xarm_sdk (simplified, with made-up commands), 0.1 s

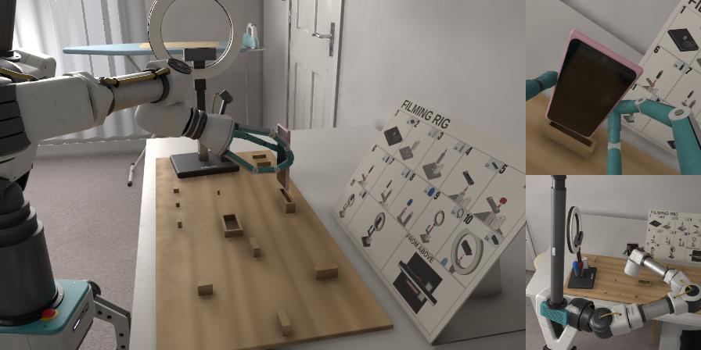R 728 -97 132, 86 27 -43, 31 -95 1, 43, tips 0 -75 200, 4 3 198, -3 3 199. Base. Camera 707 -1001 476, -3 92 -39, 100 4 0
arm.set_servo_cartesian([728.4, -97.2, 132.1, 178.4, -64.3, 19.2])
arm.set_gripper_position(211)
arm.move_thumb(0.0, -74.9, 199.6)
arm.move_index(4.2, 3.1, 198.4)
arm.move_middle(-2.9, 3.1, 199.4)
base.move(0.0, 0.0, 0.0)

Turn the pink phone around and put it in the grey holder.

arm.set_servo_cartesian([703.6, -66.0, 182.9, 177.5, -60.4, 32.8])
arm.set_gripper_position(290)
arm.move_thumb(0.0, -47.8, 200.7)
arm.move_index(-25.5, -14.3, 182.4)
arm.move_middle(27.5, -16.1, 181.7)
base.move(0.1, 0.0, 0.0)
